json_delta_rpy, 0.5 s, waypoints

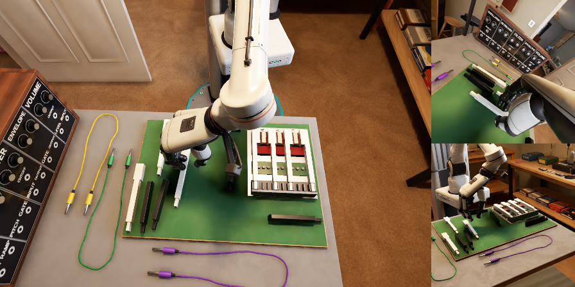R 608 -290 941, -2 0 -100, -31 -95 0, 20, tips 21 46 177, 34 86 178, 9 87 178, -14 58 93, -30 56 85. Camera 894 -259 1545, -47 7 -88, 20 98 -3

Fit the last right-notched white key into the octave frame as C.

{"arm": {"position": {"x": 0.0, "y": -28.2, "z": -16.2}, "rotation": {"roll": -1.4, "pitch": 0.2, "yaw": -0.5}, "grip": 0.15, "thumb": {"thumb_x": 0.1, "thumb_y": -0.2, "thumb_z": 0.0}, "index": {"index_x": 0.1, "index_y": 0.5, "index_z": -0.1}, "middle": {"middle_x": 0.0, "middle_y": 0.1, "middle_z": 0.3}, "ring": {"ring_x": -0.1, "ring_y": -0.1, "ring_z": 0.1}, "little": {"little_x": -0.3, "little_y": 0.1, "little_z": -0.1}}}
